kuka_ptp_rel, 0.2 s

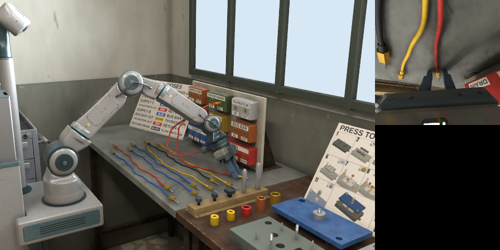R joints 3 42 -23 86 -10 30 48, 674 -275 16, 29 -44 -85, 84 55 0, 26. Torso joints 379. Base. Camera -266 -1459 611, 50 83 -25, 86 -51 0

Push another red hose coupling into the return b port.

PTP_REL {A1 -0.02, A2 0.02, A3 -0.03, A4 -0.01, A5 -0.02, A6 -0.07, A7 0.03}
